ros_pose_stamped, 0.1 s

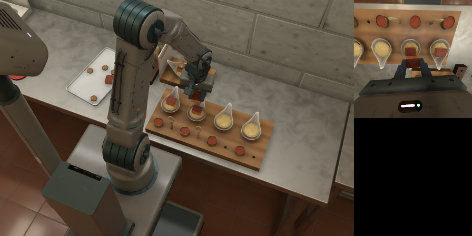R 406 -87 132, 1 -1 -100, -11 99 -1, 34. Base. Camera -364 -349 1279, 49 22 -85, 39 -92 -1
pose: {position: {x: 0.4060, y: -0.0868, z: 0.1318}, orientation: {x: -0.056, y: 0.998, z: -0.003, w: 0.004}}
gripper: {position: 0.0343}
base: {forward: 0.0000, left: 0.0000, turn_left: 0.000}

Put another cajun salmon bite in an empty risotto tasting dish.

pose: {position: {x: 0.4005, y: -0.1471, z: 0.1277}, orientation: {x: -0.030, y: 1.000, z: -0.002, w: 0.003}}
gripper: {position: 0.0326}
base: {forward: -0.0001, left: 0.0000, turn_left: 0.000}
